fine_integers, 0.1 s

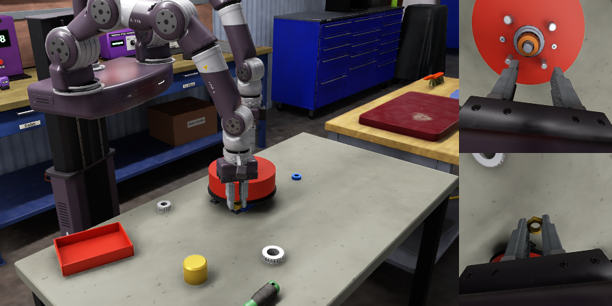R 498 -154 108, -1 1 -100, -77 -63 1, 22. L 448 75 178, 1 1 -100, -37 93 0, 52. Base. Camera 869 -1058 668, -36 84 -40, 92 39 -1
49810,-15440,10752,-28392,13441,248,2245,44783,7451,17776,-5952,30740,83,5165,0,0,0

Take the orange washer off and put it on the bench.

51334,-19916,8432,-26185,17396,129,0,43380,5250,17856,-6631,30648,-46,5165,8,2,0
